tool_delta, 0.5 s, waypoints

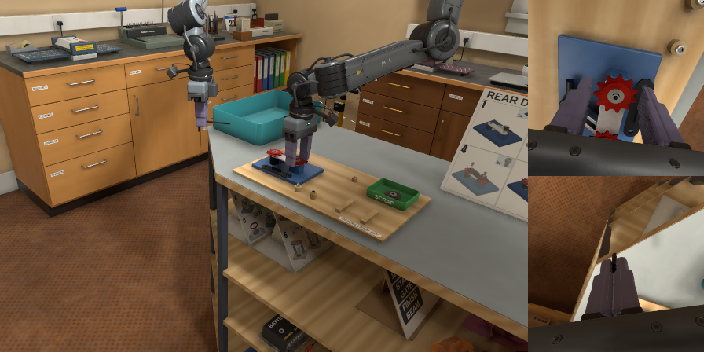R -162 417 1143, 0 100 0, 16 0 99, 4. L 112 481 1053, 0 100 0, -65 0 -76, 54. Base. Camera 1409, 2 46 89, 100 -4 0

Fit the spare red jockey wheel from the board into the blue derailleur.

R500500500500500500496 L487513473500500500464 B500500500
